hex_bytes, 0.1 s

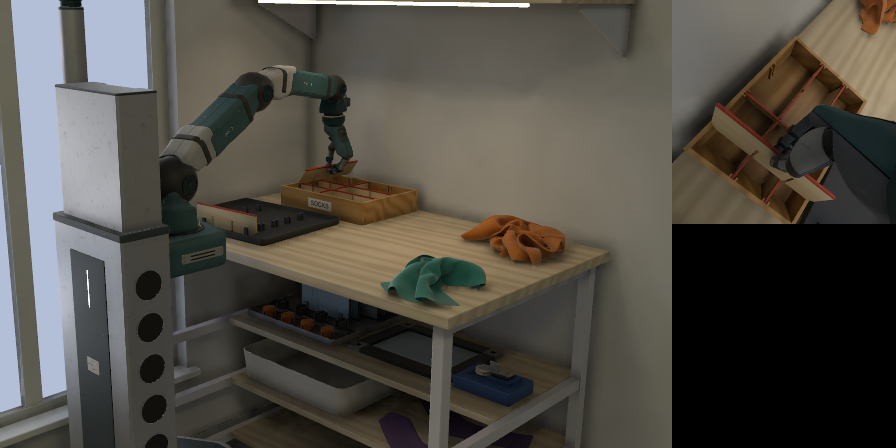R -9 473 2500, -38 78 49, 59 62 -52, 0, tips 15 37 124, 21 53 126, 4 53 125. Base. Camera 587, 0 25 97, 100 -1 0

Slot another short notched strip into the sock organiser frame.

802806808800800800FF8800800800800800800800800800800800800
